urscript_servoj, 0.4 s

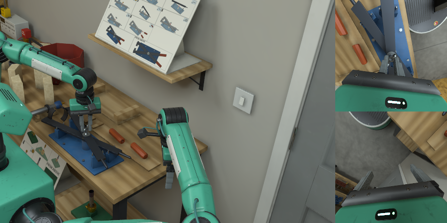R joints 111 52 -85 110 -69 106 -78, 501 -251 958, -1 1 -100, 64 77 0, 110. L joints 135 40 -116 117 122 -81 128, 469 163 925, 0 0 -100, -87 49 0, 17. Torso joints 404. Base. Camera -256 -941 1830, 62 58 -53, 72 -69 8
servoj([1.9432, 0.9097, -1.4794, 1.9216, -1.2056, 1.8436, -1.3696]) # right
rq_move(0) # right
servoj([2.3489, 0.6995, -2.0163, 2.0397, 2.1229, -1.4139, 2.2277]) # left
rq_move(215) # left
set_torso([0.404])
set_base([0.000, 0.000, 0.0000])

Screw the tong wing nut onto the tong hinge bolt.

servoj([2.3377, 0.7042, -2.0233, 2.0520, 2.1069, -1.4008, 2.2336]) # left
rq_move(231) # left
set_base([0.000, 0.000, -0.0004])
